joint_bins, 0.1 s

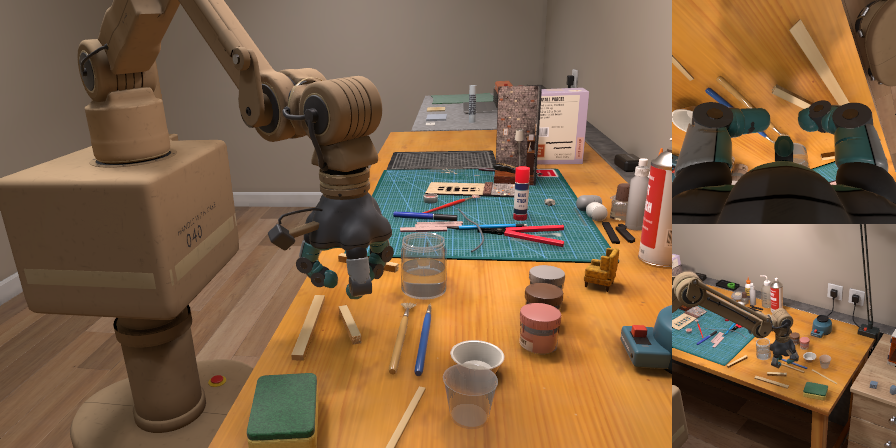R joints 37 59 131 0 90 -150, 560 -402 80, 0 0 -100, -39 92 0, 33, tips 0 -27 109, 24 14 109, -24 14 109. Torso joints 87. Camera 688 -1022 388, -21 92 -34, 98 20 -6

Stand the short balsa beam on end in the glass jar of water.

129 131 128 129 127 126 59 128 129 127 126 127 127 130 127 127 128
